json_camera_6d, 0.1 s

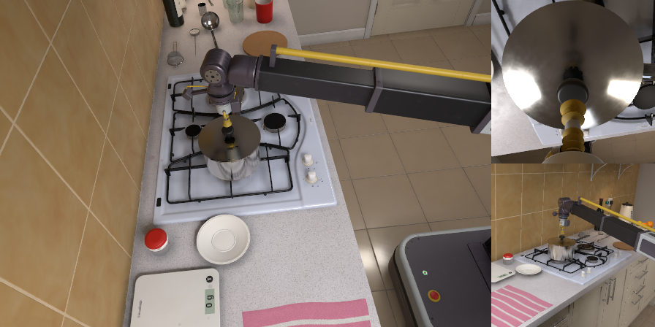R -51 -110 985, 9 61 79, -7 -79 61, 40. Camera 1810, -9 -61 -79
{"arm": {"position": [-0.051, -0.110, 0.985], "rotation": [-0.993, 0.111, 0.027, -0.071, -0.787, 0.612], "gripper": 0.040}}

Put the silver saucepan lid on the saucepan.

{"arm": {"position": [-0.045, -0.138, 0.949], "rotation": [-0.994, 0.111, 0.027, -0.071, -0.787, 0.613], "gripper": 0.040}}
